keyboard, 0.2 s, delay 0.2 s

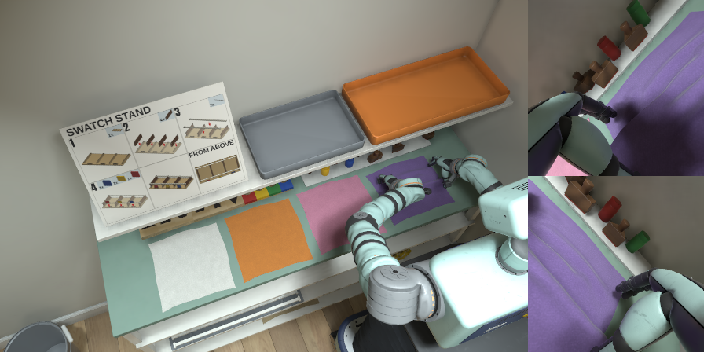R 582 1418 867, 0 100 0, -34 0 94, 81, tips 12 -11 103, 18 89 104, 3 90 106. L 392 1419 800, 0 100 0, 34 0 -94, 81, tips 13 11 103, 18 -87 105, 3 -89 105. Base. Camera 1449, -3 85 53, 100 4 0

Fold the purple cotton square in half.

R> a4 f10 s2 i1 L> d2 f10 s2
